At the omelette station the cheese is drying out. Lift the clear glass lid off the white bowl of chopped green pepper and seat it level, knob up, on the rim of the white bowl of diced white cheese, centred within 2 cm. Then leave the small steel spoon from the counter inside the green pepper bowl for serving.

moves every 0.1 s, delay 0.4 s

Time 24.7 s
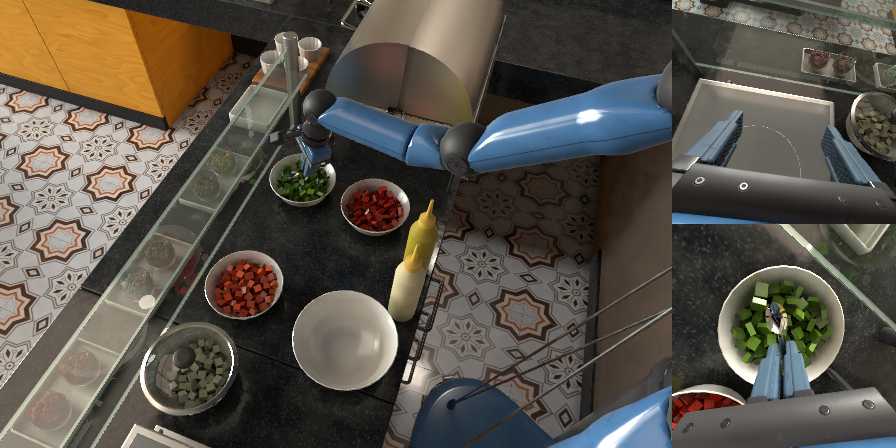C554 R482730455485598513460481590008e558660405 L428695261434571525536500593094e540681261

hold
R500501501
hold
hold
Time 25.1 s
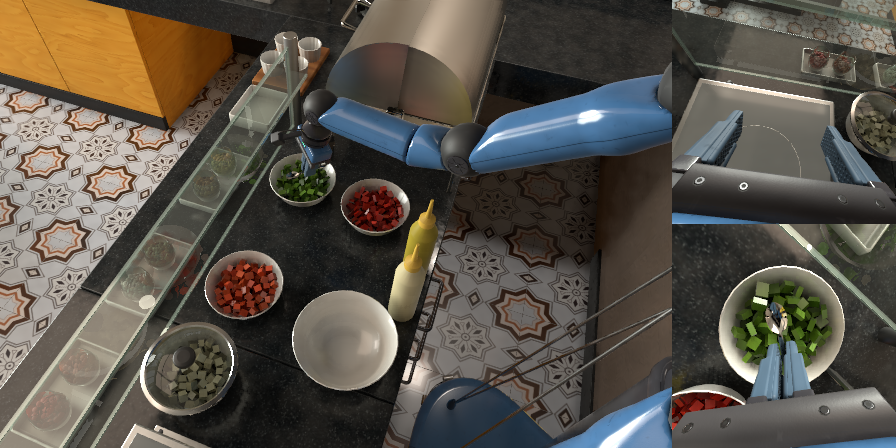C554 R482729455485598514460481590008e558660405 L429694261434571525536500593094e540681261

hold
R498507500
R496515501
R497516501
R498512501
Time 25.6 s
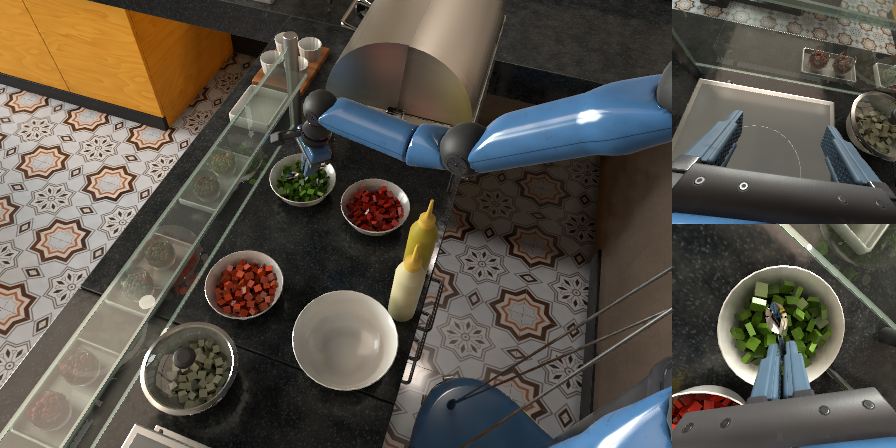C554 R482730455485598514460481590008e558660405 L429695261434571525536500593094e540681261

R499507500
R500501500
hold
hold
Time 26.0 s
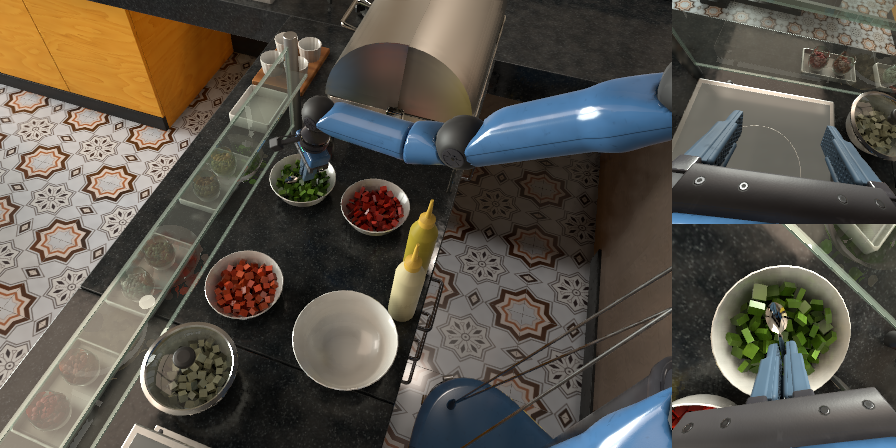C554 R481736456485598513460481590008e555656407 L429694261434571525536500593094e540681261

hold
hold
hold
R500500500500499500518
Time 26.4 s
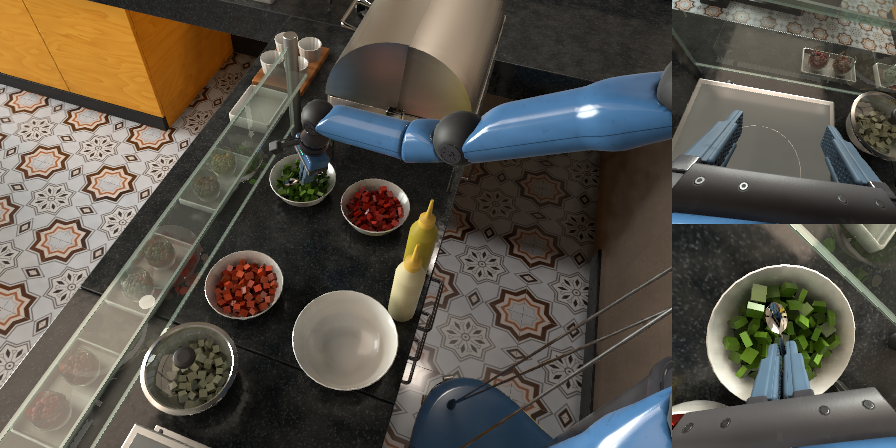C554 R481736456485598514460481590008e554655407 L429694261434571525536500593094e540681261

hold
hold
hold
hold
